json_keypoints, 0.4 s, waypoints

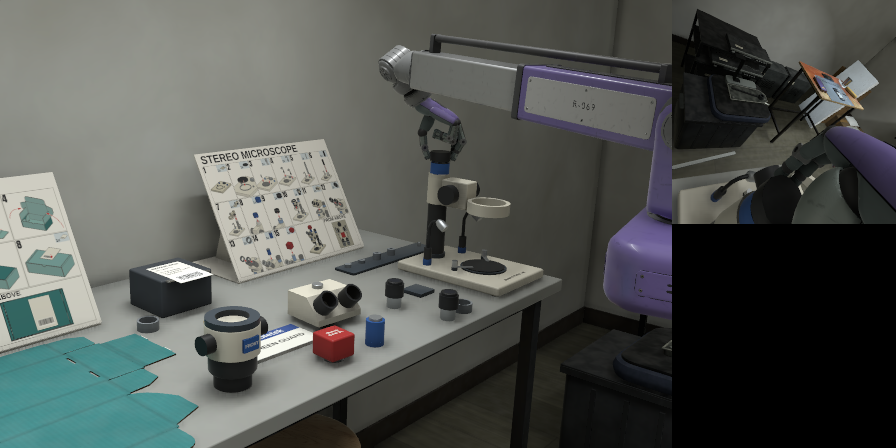R 659 -430 270, 0 -1 -100, -83 -55 0, 43, tips 14 18 122, 24 77 123, 7 76 124, -8 30 71, -16 30 61. Base. Camera -48 1162 530, 51 -82 -24, -85 -53 3
{"arm": {"points": [659.5, -429.1, 389.7, 685.9, -412.5, 269.6, 633.0, -447.6, 269.9], "thumb": [14.5, 17.9, 122.2], "index": [23.8, 76.8, 122.9], "middle": [6.6, 75.8, 124.1], "ring": [-8.1, 29.6, 71.3], "little": [-16.5, 30.2, 61.3]}, "base": [0.0, 0.0, 0.000]}

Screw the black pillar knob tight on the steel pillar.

{"arm": {"points": [659.5, -430.7, 389.1, 672.4, -395.4, 269.2, 647.4, -465.7, 269.0], "thumb": [14.8, 12.7, 122.2], "index": [23.8, 82.2, 122.9], "middle": [6.6, 82.8, 123.0], "ring": [-8.1, 30.6, 74.4], "little": [-17.6, 31.1, 66.1]}, "base": [-0.1, 0.1, 0.000]}
